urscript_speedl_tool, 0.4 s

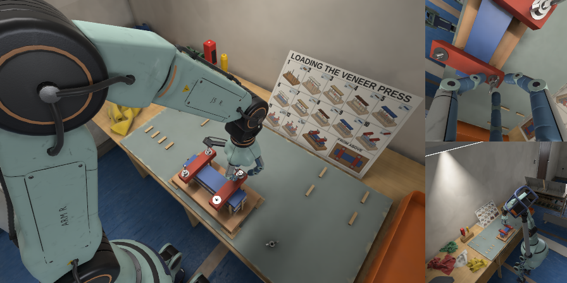R 41 588 341, 0 100 -1, 68 1 73, 38, tips 0 -29 146, 22 12 146, -23 13 146. Base. Camera 741, -6 79 61, 100 7 0

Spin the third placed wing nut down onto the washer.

speedl(in_tool([-0.001, 0.010, -0.011, 0.00, 0.00, 0.00]), a=5)
rq_move(177)
set_thumb([0.000, 0.000, 0.000])
set_index([0.000, 0.000, 0.000])
set_middle([0.000, 0.000, 0.000])
set_base([0.000, 0.000, 0.000])
